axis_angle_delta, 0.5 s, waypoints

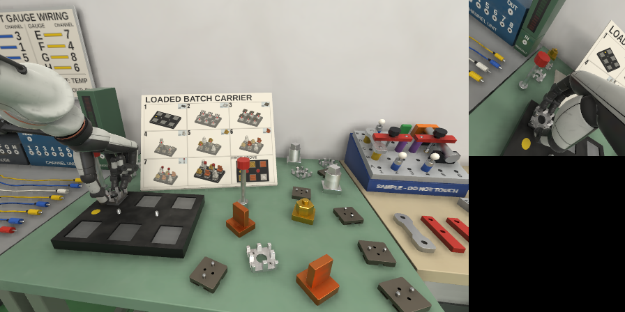R 573 293 875, 0 0 -100, 91 41 0, 42, tips 22 34 176, 34 97 178, 9 98 177, -14 61 79, -31 59 72. Base. Camera 312 -236 1180, 79 47 -40, 50 -86 -1

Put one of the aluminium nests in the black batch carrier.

position: -0.1 -0.1 -0.8; rotation: 0.03 -0.20 -0.98 0.5; gripper: 2.7; thumb: 0.1 1.6 -0.3; index: 0.0 -0.8 -0.2; middle: 0.0 -0.7 -0.2; ring: 0.0 0.0 0.0; little: 0.1 0.0 0.0
base: 0.0 0.0 0.0
